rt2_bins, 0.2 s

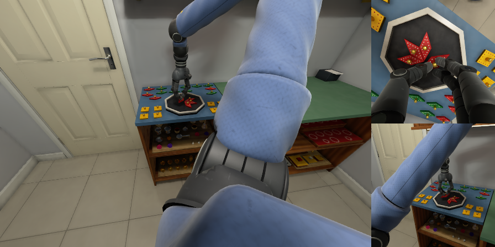R 463 -776 860, 1 -1 -100, 48 88 0, 1, tips 0 -12 176, 15 14 178, -15 9 177. Base. Head -64 39. Camera 90 -84 1271, 34 -69 -63, -90 -44 0

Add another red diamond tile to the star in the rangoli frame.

0 122 135 121 128 128 145 255 128 128 128 128 128 128 128 128 128 128 128 128 128 128
